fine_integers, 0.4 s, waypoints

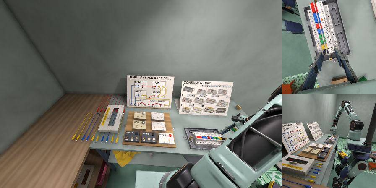R 321 -403 69, 2 26 -97, 100 -2 2, 44. Base. Camera 3 140 696, 76 4 -65, 5 -100 0
32115,-40254,6891,-21031,-20759,-2929,4394,0,0,0

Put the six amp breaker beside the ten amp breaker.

32118,-40246,6742,-20961,-20660,-2907,5614,20,37,-1
